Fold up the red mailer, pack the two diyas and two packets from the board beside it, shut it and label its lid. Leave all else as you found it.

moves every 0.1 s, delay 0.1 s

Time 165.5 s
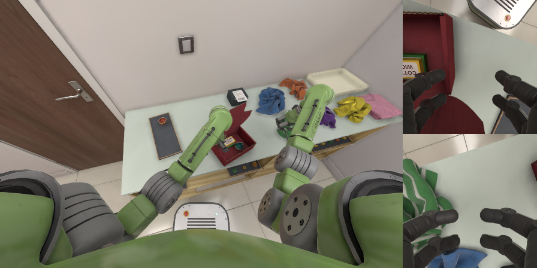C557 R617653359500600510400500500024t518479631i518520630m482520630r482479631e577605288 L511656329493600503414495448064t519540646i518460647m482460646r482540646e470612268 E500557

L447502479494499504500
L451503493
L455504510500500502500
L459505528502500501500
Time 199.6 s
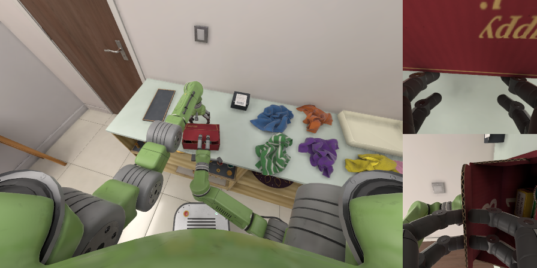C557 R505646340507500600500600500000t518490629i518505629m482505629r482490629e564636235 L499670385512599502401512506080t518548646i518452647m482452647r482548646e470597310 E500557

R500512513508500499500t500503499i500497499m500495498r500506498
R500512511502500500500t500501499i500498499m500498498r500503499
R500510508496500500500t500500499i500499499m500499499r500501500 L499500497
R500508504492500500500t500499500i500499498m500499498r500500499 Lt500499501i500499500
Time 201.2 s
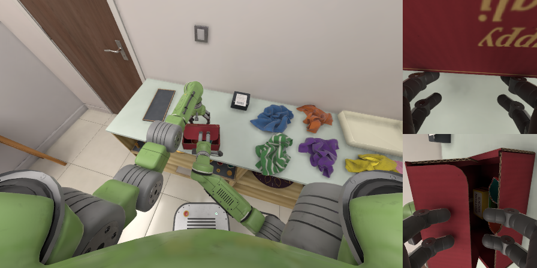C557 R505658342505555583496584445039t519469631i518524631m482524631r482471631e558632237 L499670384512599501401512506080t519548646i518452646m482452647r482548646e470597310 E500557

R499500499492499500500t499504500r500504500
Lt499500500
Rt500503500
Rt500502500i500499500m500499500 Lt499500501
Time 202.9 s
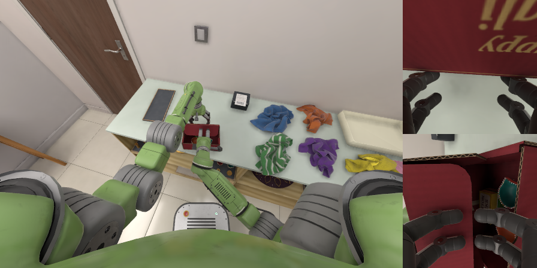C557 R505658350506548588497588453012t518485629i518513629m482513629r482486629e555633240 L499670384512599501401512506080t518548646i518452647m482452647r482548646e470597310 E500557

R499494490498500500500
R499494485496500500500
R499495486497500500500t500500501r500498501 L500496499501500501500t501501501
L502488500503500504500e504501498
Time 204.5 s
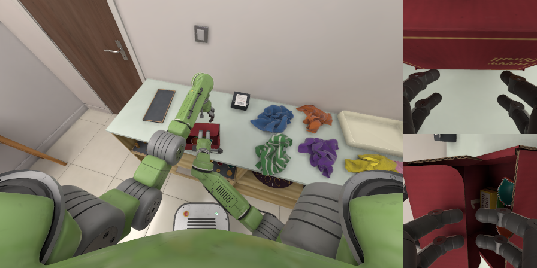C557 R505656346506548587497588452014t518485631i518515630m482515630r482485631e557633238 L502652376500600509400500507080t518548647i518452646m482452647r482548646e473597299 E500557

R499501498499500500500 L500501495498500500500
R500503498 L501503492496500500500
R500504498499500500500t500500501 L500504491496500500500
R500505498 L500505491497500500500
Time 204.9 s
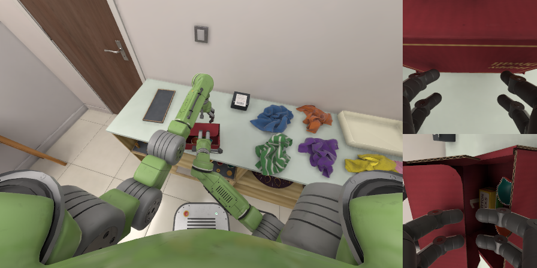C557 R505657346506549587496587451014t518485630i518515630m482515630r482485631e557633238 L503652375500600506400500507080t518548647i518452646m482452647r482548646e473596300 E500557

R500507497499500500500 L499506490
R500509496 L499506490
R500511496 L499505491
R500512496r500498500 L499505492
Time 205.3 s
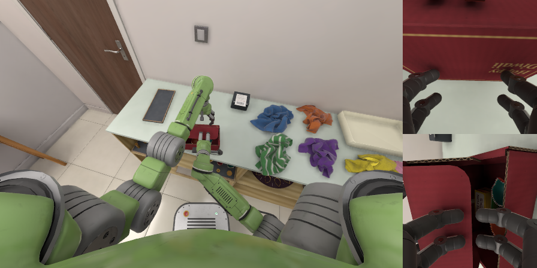C557 R505660345506550586496587450013t518486630i518515630m482515630r482486630e557633237 L503654372501600504400500506080t518548647i518452646m482452647r482548646e473597298 E500557

R500511499 L499505494t500500499
R500510501t500498501r500498501 L499504496
R500509504 Li500500501
R500507506
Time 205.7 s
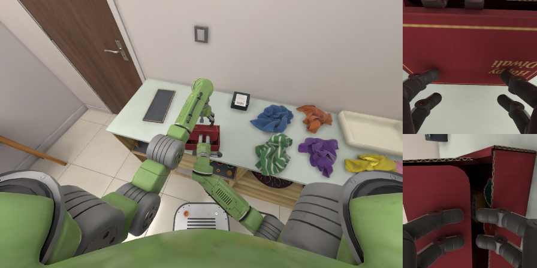C557 R505664344506550587497587450014t518485631i518515630m482515630r482485630e558634237 L502655370501600504400501506080t518548646i518452646m482452647r482548646e473599297 E500557

R500505505
Rt501499500
Ri500504503
hold
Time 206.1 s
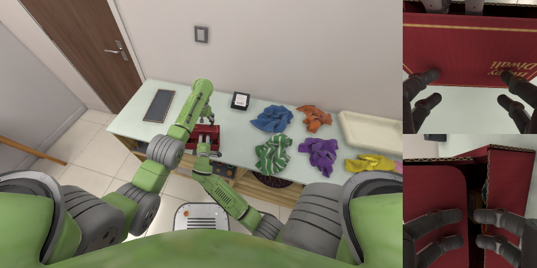C557 R505666346506549587497587451011t519485631i518512628m482515630r482484631e557634238 L502655370501600504400501506080t518548646i518451647m482452647r482548646e473599297 E500557

Ri500505504 L500502498
R500501501498501500500i500506504 Lt500500501i500501500
R499501499497502500500t500500501i500507504 L499503497
R498503498497502500500i500507504r500501500 L499504496t501500501
R498505496i500507504 L499506495
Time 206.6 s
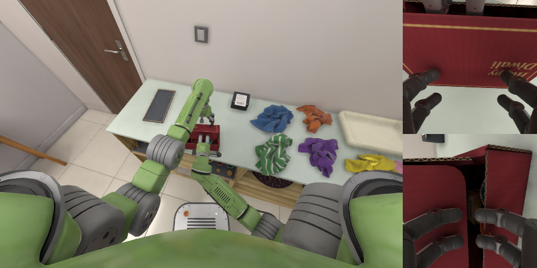C557 R505666345507551585496586449013t519485631i518514630m482515630r482485631e556634239 L502656370501600504400500506080t518548647i518452647m482452647r482548646e473599297 E500557

R498507495499501501500 L499508494t501500500
R498508494 L499508493
R498505493t499499500r500498501 L499508493
R499502493i500498499 L499507494i500501500
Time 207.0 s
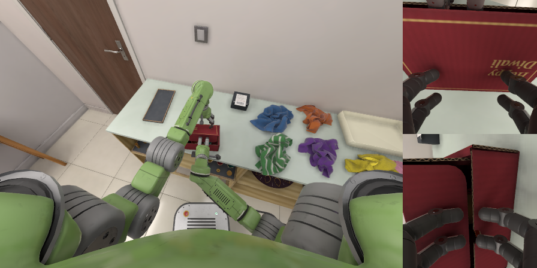C557 R504669343508552585495585448017t519486631i518519633m482515630r482487630e557634238 L502657369500600504400500506080t518548647i518452647m482452647r482548646e472600295 E500557

R500500495i500496497r500497501
R500499498 L499504496
hold
Rr500496501 L499504497
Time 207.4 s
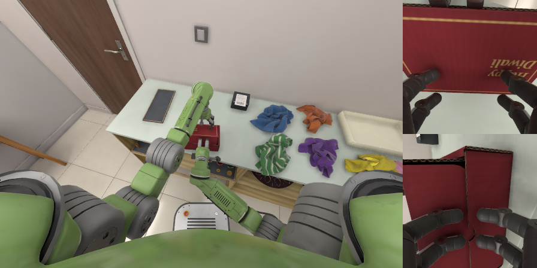C557 R504669341508552585495585448015t518485630i518516631m482515630r482487630e558634238 L502658368501600504400500506080t518548647i518452646m482452647r482548646e472601294 E500557

R500499499i500499500
R502497493 L499506496500501500500
R505496486 L498508494501502500500
R510495483r500500501 L498508494
R516495483r500501500 L498506494501502501500
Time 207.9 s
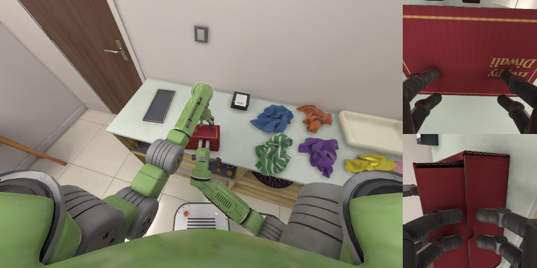C557 R505669338508553585495585448014t518485631i518515631m482515630r482483631e560633236 L502659367501600504400500508080t519548647i518452646m482452647r482548646e472602293 E500557

R523495486r500502499 L498497494502502501500
R529495489 L499487494504501500500
R533495491 L499481494504500500500
R532495491 L499480493504500500500
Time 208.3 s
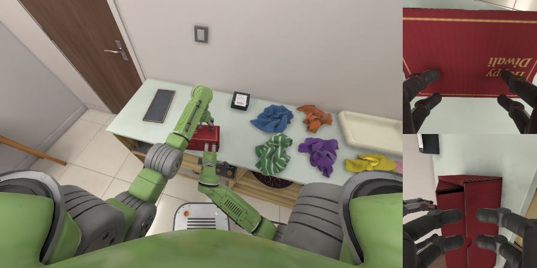C557 R514667333508553585495585447014t518485631i518515631m482515630r482485631e568631229 L502658365501600507400500509079t519548647i518452647m482452647r482548646e471603290 E500557

R521497494 L499487495i500499500
L499495498
R500499500
hold
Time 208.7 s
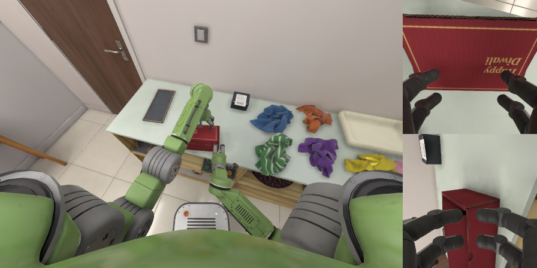C557 R523665331508553585495585448014t518485631i518515631m482515630r482485630e572628223 L501653364501599511400500509080t519548647i518452647m482452647r482548646e470603288 E500557

hold
hold
R499500498
hold
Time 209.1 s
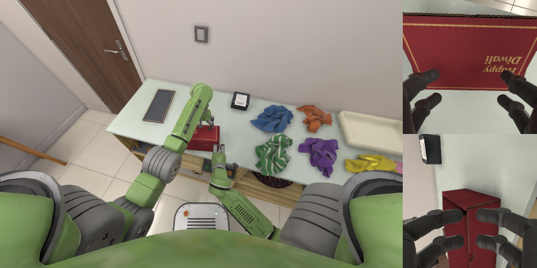C557 R523665330508553585495585448014t518485631i518515631m482515630r482485630e572628222 L501653364501599510400500509080t519548647i518452647m482452647r482548646e470602287 E500557

hold
hold
R509493502492510503500 L498498485501501500500
R518486505485521505500 L497497472
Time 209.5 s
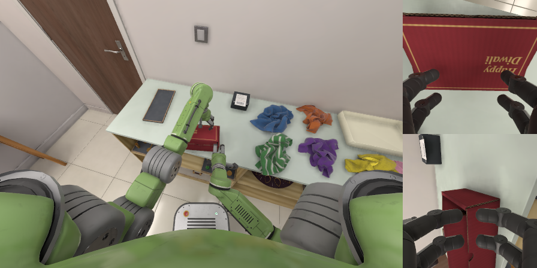C557 R523666330509553584494585447014t518485631i518515631m482515630r482485630e572628222 L501653364501599511400500509080t519548647i518452647m482452647r482548646e470602288 E500557

R522481505481526507500 L496501468501501500500
R523482505481526507500 L496506474
R525483509482526509500 L497512483
R525484512484526512500 L499515490500500500500
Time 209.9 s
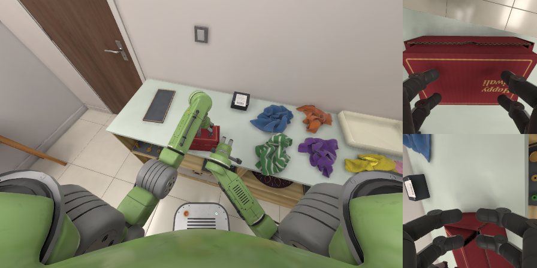C557 R533660333527574561465567435014t518485631i518515631m482515630r482485630e561627231 L500654353501599512401500511080t519548647i518452647m482452647r482548646e467606278 E500557

R526486517489525517500 L500516494
R526489520493524521500 L500515495
R526491522497524524500 L499512496
R526491523499524525500 L500510497
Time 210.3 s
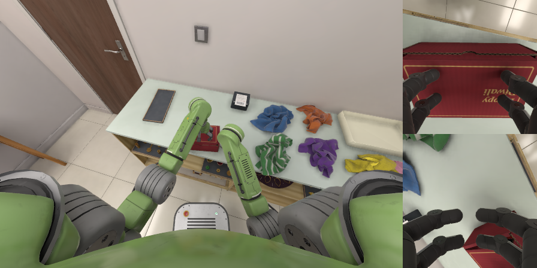C557 R544655339523589540429543445014t518485631i518515631m482515630r482485630e551624242 L500660350501599512401500510080t519548647i518452646m482452647r482548646e466609274 E500557

R525491523500524526500 L499509497
R524492521500524525500 L499510498
R520493517501526522500 L500510498
R515495513503529518500 L500509498
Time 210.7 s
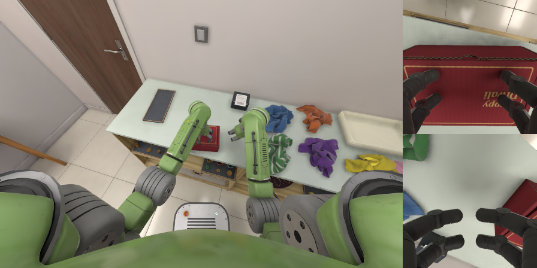C557 R554652349503594535404512475014t518485631i518515631m482515630r482485630e550620253 L500664350501599512401500510080t519548647i518452646m482452647r482548646e465610273 E500557

R511496509504531515500
R509497506504532514500
R508496505505532513500e501501498
R507497505504533512500e500503499
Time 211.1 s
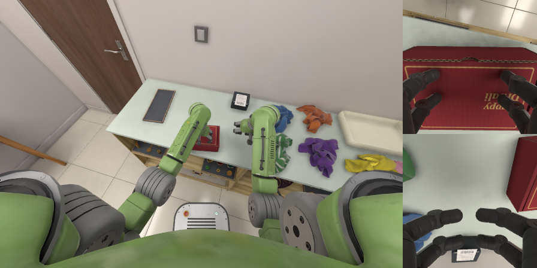C557 R558651353498592539402490519014t518485631i518515631m482515630r482485630e551618256 L500666350501599512401500510080t519548647i518452646m482452647r482548646e465611273 E500557

R507497506504533512500
R507497506504533513500 L499501499
R508498505504532512500 Li500500501
R507497505504530511500
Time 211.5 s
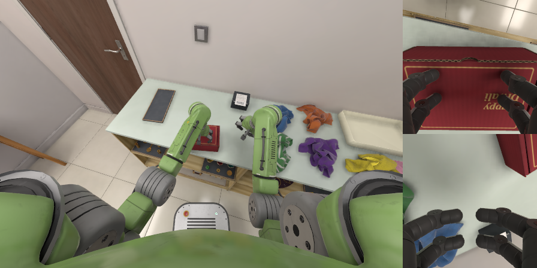C557 R561649356502590544425472560014t518485631i518515631m482515630r482485630e551618255 L500665350501599512401500510080t519548647i518452646m482452647r482548646e465611273 E500557

R504497504503520507500
R502498501502508503500
hold
hold
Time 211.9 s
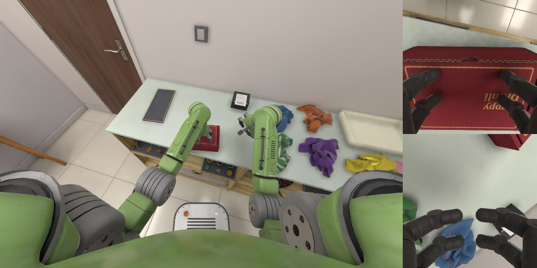C557 R563648357505588547444464574014t518485631i518515631m482515630r482485630e551617255 L500665350501599512401500510080t519548647i518452647m482452647r482548646e465611273 E500557

R499500499 L497489500
L492477502i500501500
L480470507
L467474511500500500500
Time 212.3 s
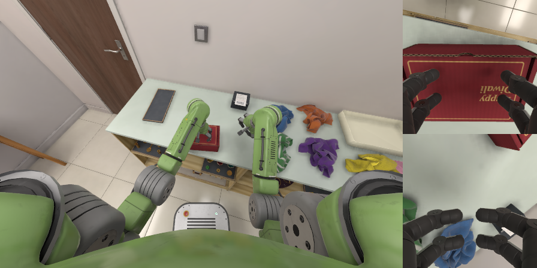C557 R563649357505588547443464574014t518485631i518515631m482515630r482485630e551618255 L498659350501599512401500511080t519548647i518452647m482452647r482548646e465609273 E500557

L456479514
L450484514i500499500
L446489513499500499500
L445493512
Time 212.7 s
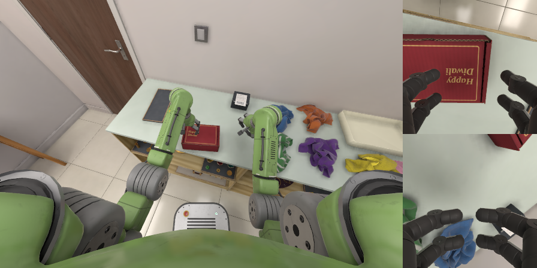C557 R563649357505588547443464574014t518485631i518515631m482515630r482485630e551618255 L480652356502599512401500511079t519548647i518452647m482452647r482548646e460606275 E500557

L444495511499500499500
L444495510499500499500
L444495510499500499500
L444496510499500499500
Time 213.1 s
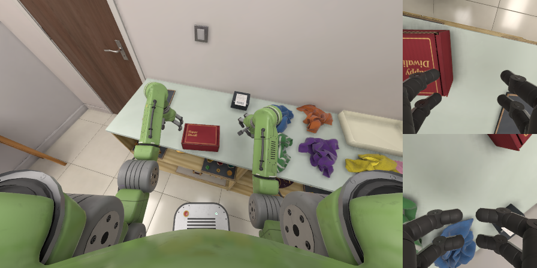C557 R563649357505588547443464574014t518485631i518515631m482515630r482485630e551618255 L457649361504599510401503511080t519548647i518452647m482452647r482548646e453605279 E500557

L445496510499500499500
L448495509
L466496506500500500500
hold
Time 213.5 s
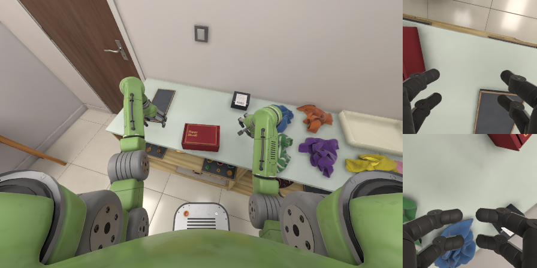C557 R563649357505588547443464574014t518485631i518515631m482515630r482485630e551618255 L435648365506599508401505511080t519548647i518452647m482452647r482548646e445602285 E500557

hold
hold
hold
hold
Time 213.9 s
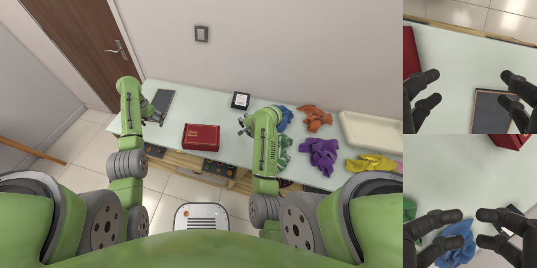C557 R563648357505588547443464574014t518485631i518515631m482515630r482485630e551618255 L434648366506599509401505511080t519548647i518452647m482452647r482548646e444602286 E500557

hold
hold
L501499499
hold
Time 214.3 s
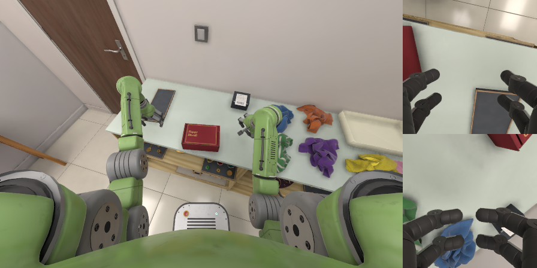C557 R563649357505588547443464574014t518485631i518515631m482515630r482485630e552618255 L434648366506599508401505511080t519548647i518452647m482452647r482548646e444602286 E500557

hold
hold
Rt500498502i500502502m500502502r500498502 L500500499
Rt500488511i500514512m500514512r500486512
Rt500466517i500536518m500536518r500464518
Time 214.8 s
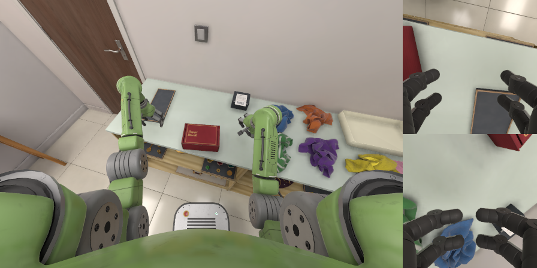C557 R563649357505588547443464574015t518484631i518515631m482515631r482485631e551618255 L434648366506599508401505511080t519548647i518452647m482452647r482548646e444602286 E500557

Rt500452514i500548514m500548514r500452514
Rt500457504i500543504m500543504r500457504
Ri500527498m500527498r500474498
Rt500489498
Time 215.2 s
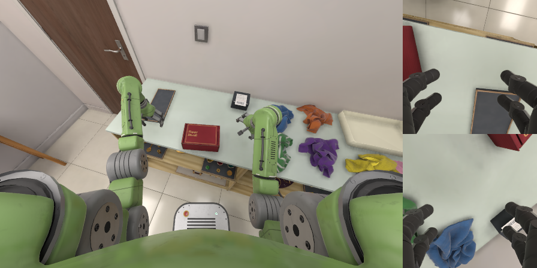C557 R563649357505588547443464574109t518437649i518562649m482562649r482438649e551618255 L434648366506599509401505511080t519548647i518452647m482452647r482548646e444602286 E500557

hold
hold
R500500502501501501500t500501500i500499500m500499500
R500504516508508505500t500508500i500494500m500494500r500506500
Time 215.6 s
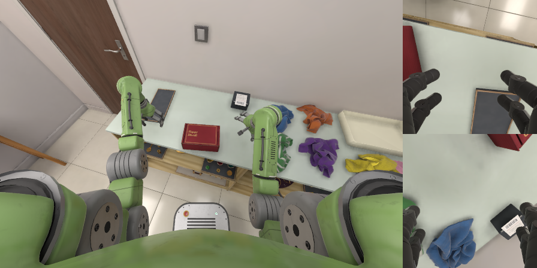C557 R563649357505588547443464574126t518426647i518574647m482574647r482427647e551618255 L434648366506599508401505511080t519548647i518452647m482452647r482548646e444602286 E500557

R501508531516515509500t500512500i500488500m500489500r500512500
R501511540521519511500t500511500m500489500r500511500
R501511541523519511500t500508499i500490499m500489499r500510499
R500512542523520511500t500505499i500490499m500489499r500511499
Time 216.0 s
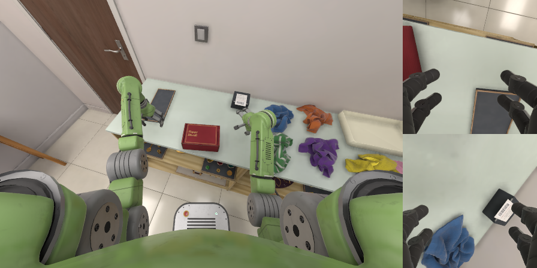C557 R564652371506577564465442574108t518439647i518562647m482562647r482439647e551621256 L434648366506599509401505511080t519548647i518452647m482452647r482548646e444602286 E500557

R499512542523520511500t500505500i500489500m500489500r500511500
R499512542523520511500t500506500i500488500m500488500r500512500
R500512541523519511500t500507500i500488500m500487500r500513500
R501515540524517509500t500508500i500488500m500488500r500512500
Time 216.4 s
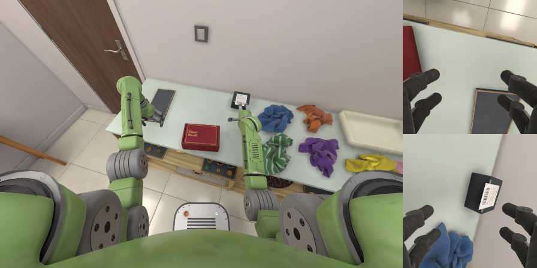C557 R564657389517556581495418558087t518446647i518549647m482548647r482452647e551627260 L434648366506599509401505511080t519548647i518452647m482452647r482548646e444602286 E500557

R501519538525514506500t500508500i500488500m500488500r500512500
R501519528521507502500t500509500i500488500m500488500r500512500
R501516517516502499500t500509500i500488500m500488500r500512500
R502514511512501498500t500509500i500488500m500488500r500512500
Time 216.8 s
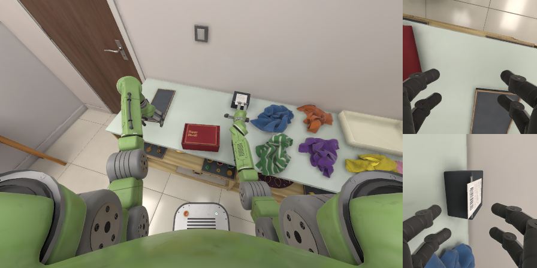C557 R566663403527532591508405531062t518456647i518535647m482533647r482467647e550633268 L434648366506599509401505511080t519548647i518452647m482452647r482548646e444602286 E500557

R502514510511500498500t500511500i500488500m500489500r500511500
R503513510511500497500t500512500i500495500m500495500r500505500
R502511508509500498500t500512500i500495500m500496500r500504500
Rt500509500i500499500m500499500r500501500
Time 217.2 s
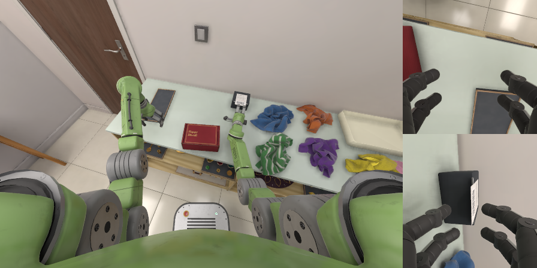C557 R567669408529516594505401515037t518470647i518523647m482523647r482478647e550639273 L434648366506599509401505511080t519548647i518452647m482452647r482548646e444602286 E500557

Rt500505498i500488497m500489497r500511497
R500499498t500502500i500498500m500499500r500501500
R500499498t500503499i500496499m500497499r500503499
Rt500510497i500490496m500490496r500510496
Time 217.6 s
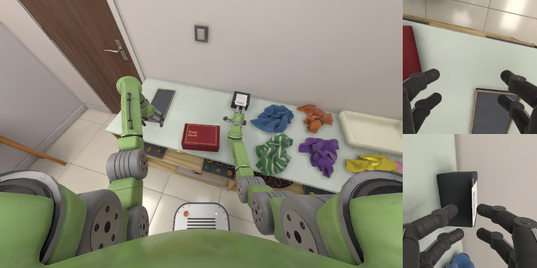C557 R567669408529514595505401513024t518477646i518517646m482517646r482483646e550639274 L434648366506599509401505511080t519548647i518452647m482452647r482548646e444602286 E500557

R501500503t500500501i500502501m500502501r500498501
R503500509t500499502i500505502m500505502r500495502
R505499514t500497502
R505499515
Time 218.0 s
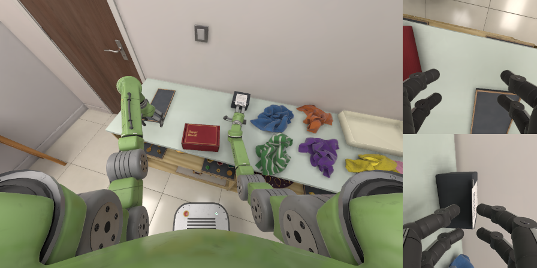C557 R567670411529514595504401513022t518479647i518518646m482518646r482482646e550639276 L434648366506599508401505511080t519548647i518452647m482452647r482548646e444602286 E500557

R505499514i500502500
R504499512
R503499510
R503499508
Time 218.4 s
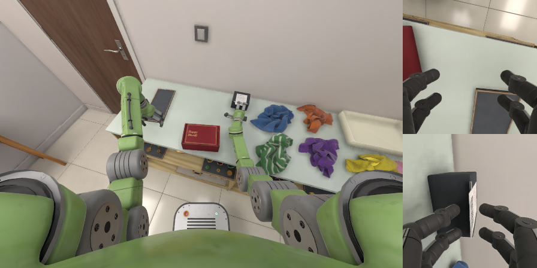C557 R569670417529514595504401513025t518480647i518520647m482520647r482480647e550636283 L434648366506599509401505511080t519548647i518452647m482452647r482548646e444602286 E500557

R502499506
R501499503
hold
hold
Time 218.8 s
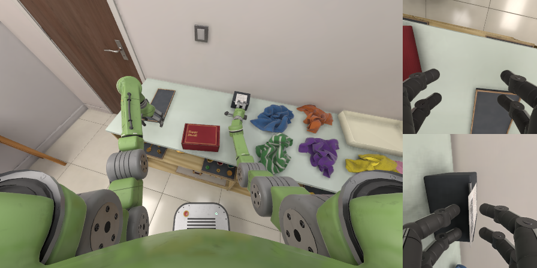C557 R570670419529514595505401513025t518480647i518521647m482520647r482480647e551634287 L434648366506599508401505511080t519548647i518452647m482452647r482548646e444602286 E500557

Rt500505500i500495500m500495500r500505500
hold
Rt500505500i500495500m500495500r500505500
Rt500505500i500495500m500495500r500505500
Rt500505500i500495500m500495500r500505500
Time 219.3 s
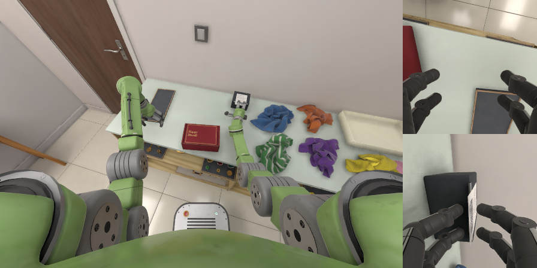C557 R570670419529514595505401513016t518485647i518516647m482516647r482484647e551634287 L434648366506599509401505511080t519548647i518452647m482452647r482548646e444602286 E500557

Rt500505500i500495500m500495500r500505500
Rt500505500i500495500m500495500r500505500
Rt500505500i500495500m500495500r500505500
Rt500505500i500495500m500495500r500505500
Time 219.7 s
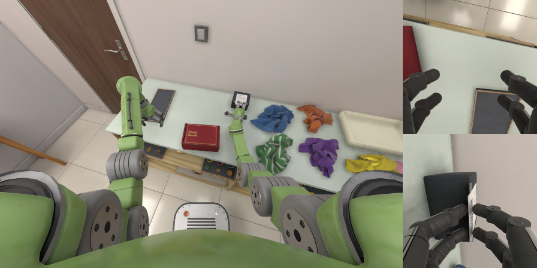C557 R570670419529514595505401513004t518491647i518511647m482510647r482490647e551634287 L434648366506599508401505511080t519548647i518452647m482452647r482548646e444602286 E500557

Rt500501499i500498499m500498499r500502499
Rt500505497i500492496m500492496r500508496
Rt500510495i500485492m500485492r500515492
Rt500513494i500481491m500481490r500519490
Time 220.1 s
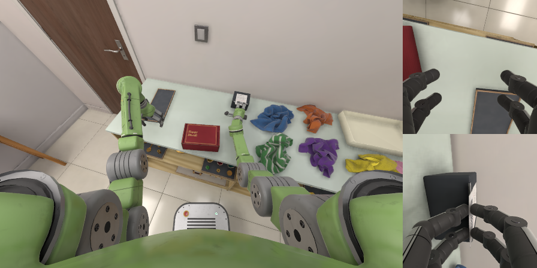C557 R570670419529514595505401513000t518494646i518507646m482507647r482493647e551634287 L434648366506599508401505511080t519548647i518452647m482452647r482548646e444602286 E500557

Ri500482491
hold
R500496498
R501491499
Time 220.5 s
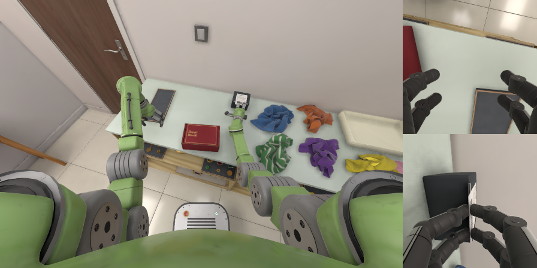C557 R570670419529514595504401513000t518495646i518506646m482507646r482495646e551634287 L434648366506599508401505511080t519548647i518452647m482452647r482548646e444602285 E500557

R501486499
R501483500499500500500
R501482500497500500500
R501478502495500501500
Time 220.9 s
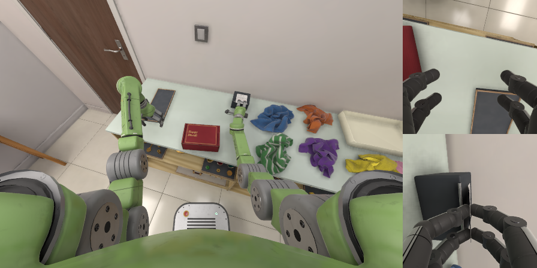C557 R570665419529515595504401514000t518495646i518506646m482506646r482495645e551634286 L434648365506599508401505511080t519548647i518452647m482452647r482548646e444602285 E500557

R502476502493500502500
R501474502491500503500
R498473499489500504500
R492469494488500504500e498480501
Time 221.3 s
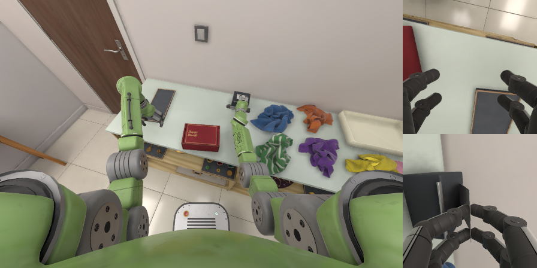C557 R571657421528524593507403523000t518495646i518506646m482506646r482495645e551628286 L434648366506599508401505511080t519548647i518452647m482452647r482548646e444602286 E500557

R485467487486500504500e496482497 Le499502504
R478466480485499505500
R473470474485498505500
R470476469488497503500
